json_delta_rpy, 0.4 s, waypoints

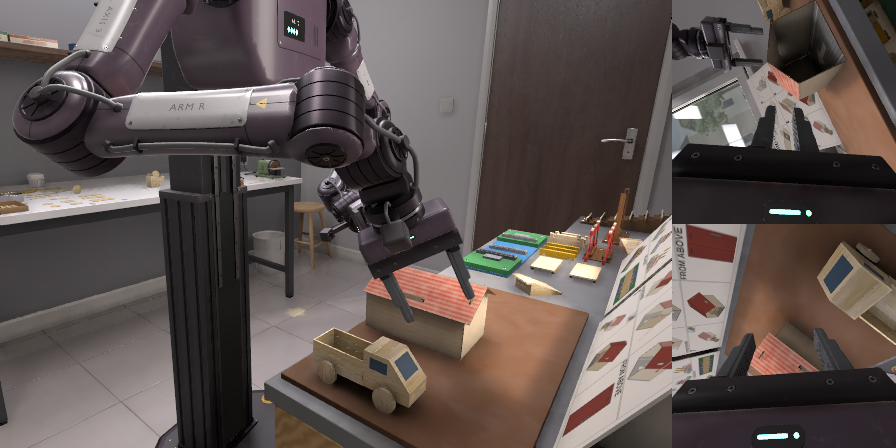R 451 -209 123, 36 31 -88, -83 -31 -45, 70. L 315 35 117, 72 -68 -11, 27 43 -87, 20. Base. Camera 533 -703 338, -40 88 -24, 91 42 3

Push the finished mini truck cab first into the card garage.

{"right": {"position": {"x": -36.4, "y": -13.7, "z": 6.6}, "rotation": {"roll": -13.3, "pitch": -8.9, "yaw": 7.8}}, "left": {"position": {"x": 18.8, "y": 71.4, "z": 6.8}, "rotation": {"roll": -0.2, "pitch": -0.1, "yaw": -16.4}}, "base": {"forward": -0.1, "left": 0.0, "turn_left": 0.0}}
